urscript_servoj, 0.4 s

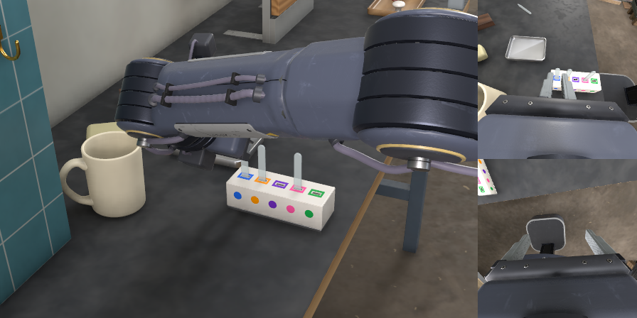R joints -12 14 5 101 -21 73 25, 411 -172 257, 0 0 -100, 0 -100 0, 110. L joints 25 64 36 58 -2 66 -95, 625 123 105, 1 -77 -64, -100 -1 0, 15. Torso joints 485. Camera 255 809 552, 40 -76 -51, -89 -46 -3
servoj([-0.2145, 0.2359, 0.0899, 1.7560, -0.3707, 1.2793, 0.4336]) # right
rq_move(0) # right
servoj([0.4370, 1.1206, 0.6300, 1.0168, -0.0431, 1.1479, -1.6587]) # left
rq_move(219) # left
set_torso([0.485])

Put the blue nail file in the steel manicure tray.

servoj([0.4191, 1.1494, 0.6237, 1.0324, -0.0483, 1.0989, -1.6565]) # left
